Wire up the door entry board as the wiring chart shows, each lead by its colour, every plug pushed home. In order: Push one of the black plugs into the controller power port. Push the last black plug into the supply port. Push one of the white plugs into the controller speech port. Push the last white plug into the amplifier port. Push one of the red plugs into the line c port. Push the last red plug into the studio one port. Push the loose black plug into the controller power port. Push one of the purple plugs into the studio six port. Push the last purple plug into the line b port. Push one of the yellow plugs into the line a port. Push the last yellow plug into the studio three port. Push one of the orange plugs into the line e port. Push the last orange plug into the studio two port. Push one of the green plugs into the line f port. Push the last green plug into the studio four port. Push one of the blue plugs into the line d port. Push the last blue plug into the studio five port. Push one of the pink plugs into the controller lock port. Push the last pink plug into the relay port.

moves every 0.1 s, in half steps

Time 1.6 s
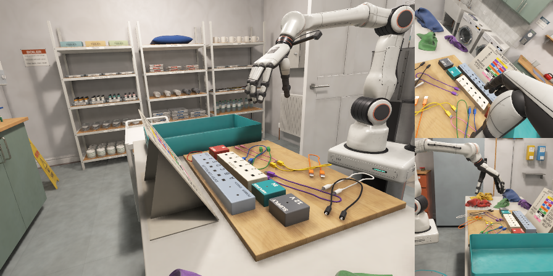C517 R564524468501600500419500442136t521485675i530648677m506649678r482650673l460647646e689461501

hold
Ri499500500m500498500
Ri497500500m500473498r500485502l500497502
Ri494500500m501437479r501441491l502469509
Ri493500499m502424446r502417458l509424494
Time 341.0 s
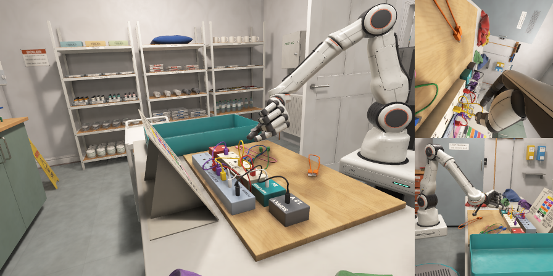C517 R540555444417540460539490408006t521547677i522586678m509562605r486557593l470555584e655464478

B490462500
B487452500
B485446500
B485442500
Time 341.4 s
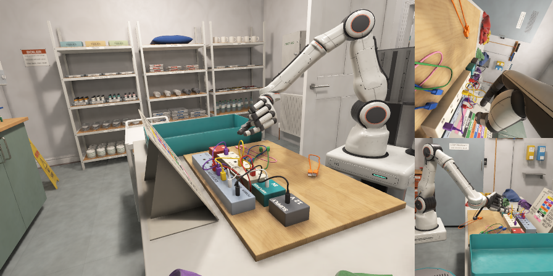C517 R532555464417540460539489408006t521547677i522586678m509562605r486557593l470555584e647464498

B485441500
B485444500
B486449500
B489458500
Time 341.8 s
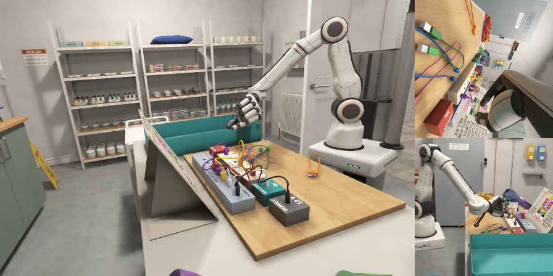C517 R524555485418540460539489409006t521547677i522586678m509562605r486557593l470555584e638464522

B492468500
B495480500
B497492500
hold
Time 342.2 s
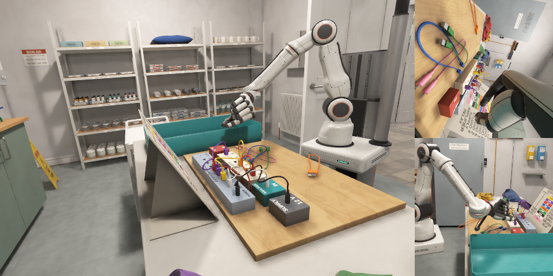C517 R520555497418540460539489409006t521547677i522586678m509562605r486557593l470555584e635464531

hold
hold
R501498498
R504498489500506492500
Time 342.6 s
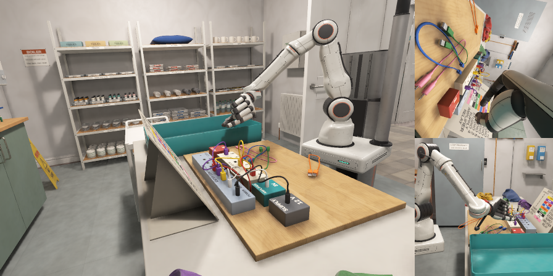C517 R520555497418540460539489409006t521547677i522586678m509562605r486557593l470555584e635464531

R507496477499512483500
R511494466496520478500
R513492458496526472500
R519492453495530469500
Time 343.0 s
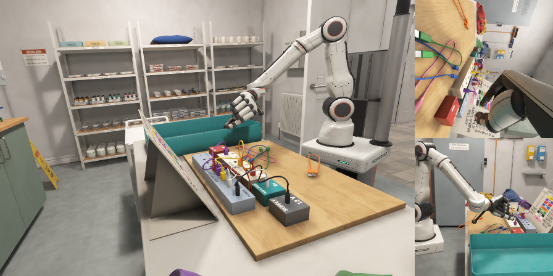C517 R522555490421553471523482404006t521547677i522586678m509562605r486557593l470555584e644462527

R522490450494534467500
R524492449489536467500
R526492449489538469500
R528492450486538471500
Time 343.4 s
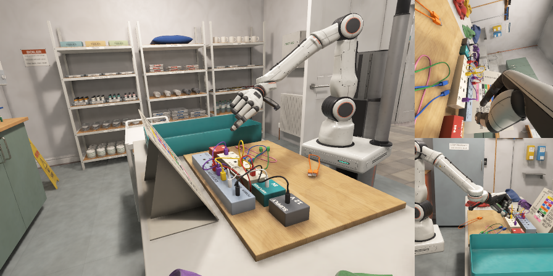C517 R526555482429569486495474404006t521547677i522586678m509562605r486557593l470555584e658461525

R527492452485538473500
R529492452485540474500
R531494455484540476500
R532494457481538480500
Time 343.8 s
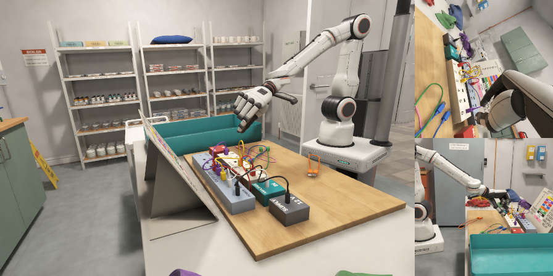C517 R533555471445583498456469416006t521547677i522586678m509562605r486557593l470555584e667461528

R534496456479540479500
R540498460481540480500
R541496460481540480500
R545498462479540481500
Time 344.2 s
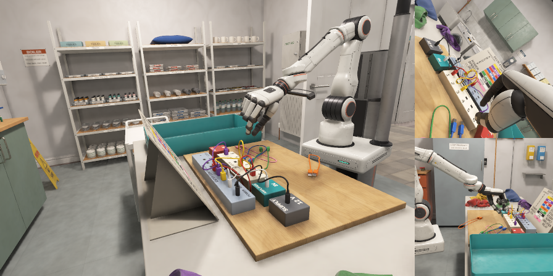C517 R542555462459591500428467439006t521547677i522586678m509562605r486557593l470555584e670462533

R549502463476542482500
R553506464476542482500
R555506465476542482500
R557508465476542484500
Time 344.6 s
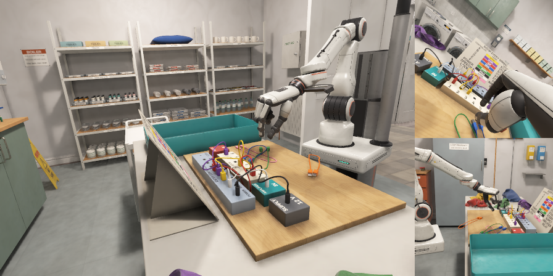C517 R555556453470595494409470473006t521547677i522586678m509562605r486557593l470555584e669463537

R561510466476542484500
R564512467475542486500
R567514466473542487500
R568518469472540489500
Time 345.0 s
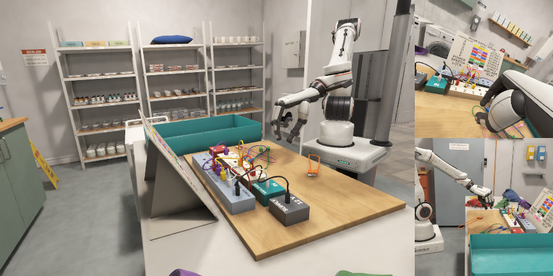C517 R567558446474595484403475506006t521547677i522586678m509562605r486557593l470555584e665462539

R570520471471540491500
R571520472470538495500
R571520474470536497500
R570524477470532497500
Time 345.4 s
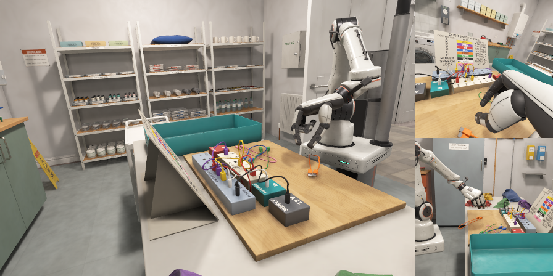C517 R583561439469590470410483541006t521547677i522586678m509562605r486557593l470555584e659461535

R567526479469528499500
R556532482473522500500
R542538486479514502500
R526542489485508500500
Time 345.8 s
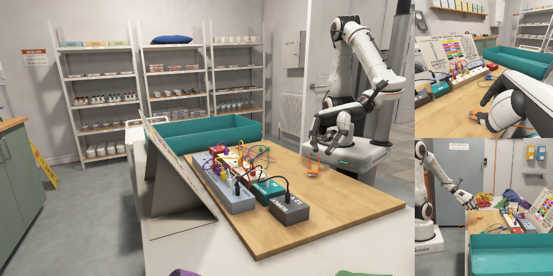C517 R596567435460581458421492561006t521547677i522586678m509562605r486557593l470555584e657461527

R513540491492504498500
R504532495
R499522498499498498500
R498510501
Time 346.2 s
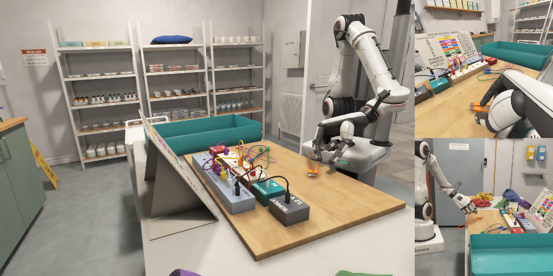C517 R598575433458579455424496564006t521547677i522586678m509562605r486557593l470555584e656461520

R499502502
R499500502500500500500
hold
hold
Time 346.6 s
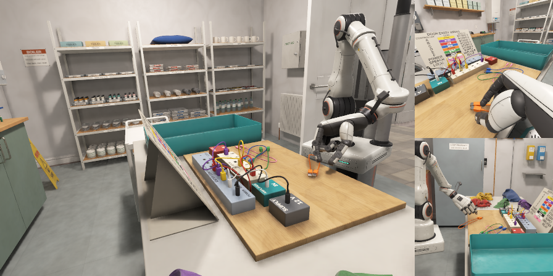C517 R598575433458579455423496564006t521547677i522586678m509562605r486557593l470555584e656461520

hold
hold
hold
R498500501
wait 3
R496508511
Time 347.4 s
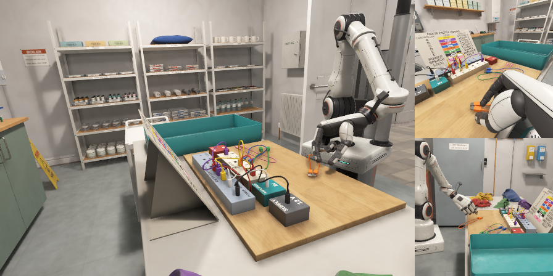C517 R598575433458579455423496564006t521547677i522586678m509562605r486557593l470555584e656461520

R494520521500498500500
R494526521
R496524513501498498500
R497522510
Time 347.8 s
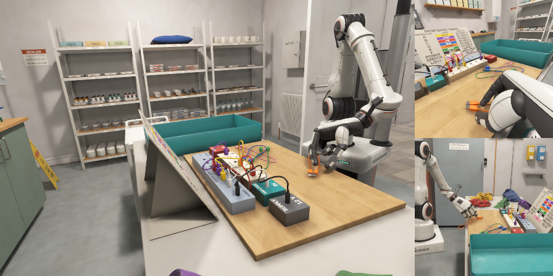C517 R597581436459579454422496563006t521547677i522586678m509562605r486557593l470555584e656461520

R496520507
R492514506
R486506504
R484502497
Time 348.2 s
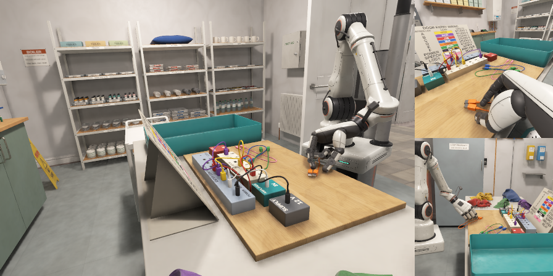C517 R596584437459579454422496563006t521547677i522586678m509562605r486557593l470555584e656461517

R482502490
R484502485
R485502481
R488502484
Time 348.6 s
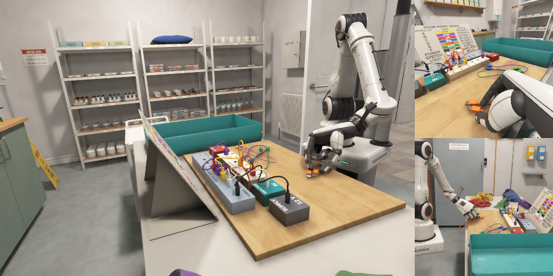C517 R592584434460579454422497563004t521548677i522586678m509562605r486557593l470555584e655461515

R491504489
Rt500498500
Rt500502500i500498500
Rt500504500i501495500
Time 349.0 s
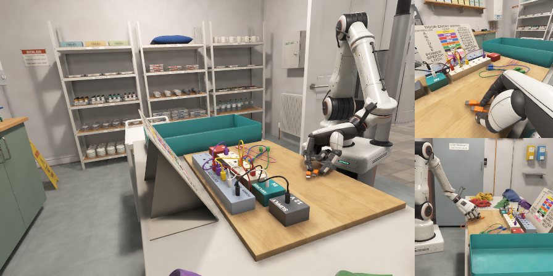C517 R591584433460579454422497563004t522548676i522586678m509562605r486557593l470555584e655461513

hold
Rt499504500i500495500
Rt500504499i500496499
Rt501511496i502488496m500500497r500500497l500501497
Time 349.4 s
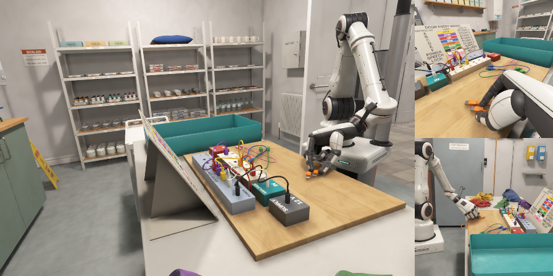C517 R591584433460579454422497563001t522550677i522583679m509562605r486557593l470555584e655461513

Rt501519494i503482494m500499495r500500496l501500496
Rt501521493i503481493m500500495r500500496l501501496
Rt501520494m500500495r500500496l501501496
R498494501m500500496r500500496
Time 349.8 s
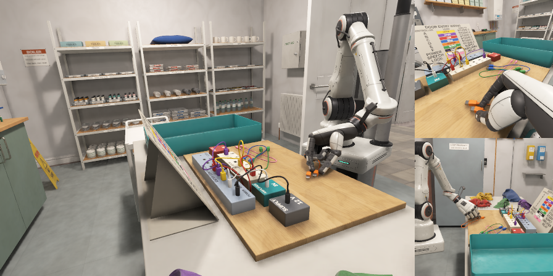C517 R591584432460579454422497563000t522551676i523580678m509562600r486557589l470556580e655462513

R498484501m500500496r500501496l500501497
R498472499t501517495i502484495m500500496r500501496l500501497
R500466500t501511497i502490497m500500496r500501496l500501497
R500472500t501509497i502491497m500500496r499501496l500501497
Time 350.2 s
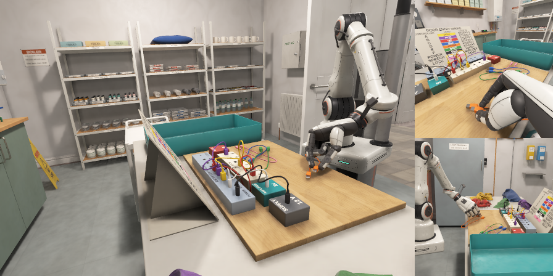C517 R591580432459579454422496563000t522552677i523581678m509562595r486558584l470558576e656461518

R499482502m500500496r499501497l500501497
R499490502i501491497m500501497r499502498l500501498
Rm500502498r500502498
Rm500502498
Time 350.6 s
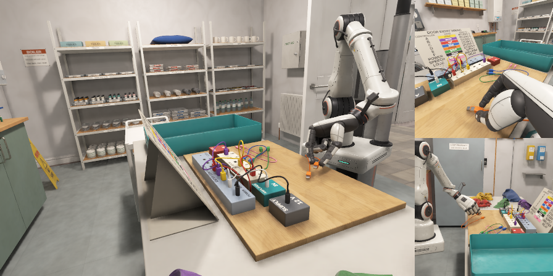C517 R591576432459579455422496563000t522551676i523581678m509563590r486560580l469559572e656461520

Rr500501499
R498498501
R495488503498502499500
R491478501495506496500
